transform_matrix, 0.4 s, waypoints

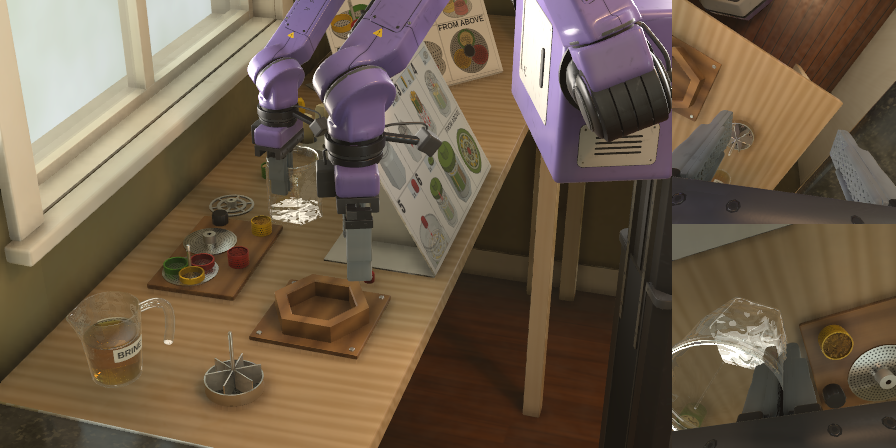R 513 -207 76, 0 0 -100, 43 90 0, 8. L 411 357 271, 0 0 -100, 0 100 0, 94. Base. Camera 466 1516 944, -2 -88 -48, -100 4 -3
right matrix: -0.902 0.431 0.004 0.513 0.431 0.902 0.000 -0.207 -0.003 0.002 -1.000 0.076; gripper: 0.008
left matrix: -1.000 0.000 0.002 0.411 0.000 1.000 0.000 0.357 -0.002 0.000 -1.000 0.271; gripper: 0.094
base: 0.000 0.000 0.000

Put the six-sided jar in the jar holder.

right matrix: -0.891 0.455 0.002 0.522 0.455 0.891 0.001 -0.199 -0.001 0.002 -1.000 0.111; gripper: 0.000
